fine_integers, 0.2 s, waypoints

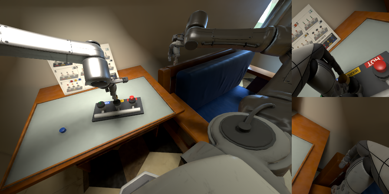R 569 -483 228, 0 0 -100, 97 -26 0, 29, tips 14 20 134, 17 82 135, 7 47 80, -11 43 71. L 550 -82 130, 0 0 -100, -97 23 0, 11, tips 15 -30 134, 17 -67 135, 7 -49 67, -11 -47 60. Base. Camera 126 -43 504, 62 -35 -70, -49 -87 0
56885,-48267,22811,24944,19072,38,2852,1352,1958,13369,1664,8192,13512,717,4669,7966,-1057,4343,7123,55021,-8238,12991,-19477,24643,-8,1107,1529,-3043,13368,1693,-6668,13509,744,-4873,6740,-1080,-4679,6041,0,0,0

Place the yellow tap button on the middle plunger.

56928,-48240,22798,24941,19071,32,2854,1370,1880,13391,1666,8202,13512,718,4670,7977,-1058,4369,7061,55043,-8220,11844,-19467,24670,-14,0,1621,-4799,12881,1933,-5110,12985,740,-4825,6777,-1079,-4687,6043,4,6,4
